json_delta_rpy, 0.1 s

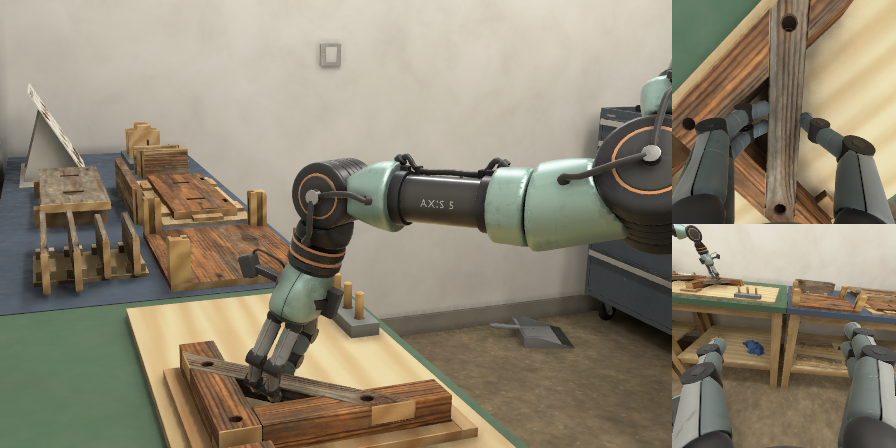R 405 -417 996, 58 80 -16, 81 -56 14, 126, tips 0 -75 146, 12 74 147, -12 74 147. L 479 471 910, 29 5 -96, 13 -99 -2, 30, tips 0 24 144, 12 -23 146, -12 -23 146. Base. Camera -32 1158 1304, 52 -82 -24, -84 -54 1

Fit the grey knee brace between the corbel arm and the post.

{"left": {"position": {"x": -0.2, "y": 0.1, "z": 0.5}, "grip": 0.26, "thumb": {"thumb_x": 0.0, "thumb_y": 2.0, "thumb_z": 0.1}, "index": {"index_x": 0.0, "index_y": -1.8, "index_z": 0.1}, "middle": {"middle_x": 0.0, "middle_y": -2.3, "middle_z": 0.1}}}
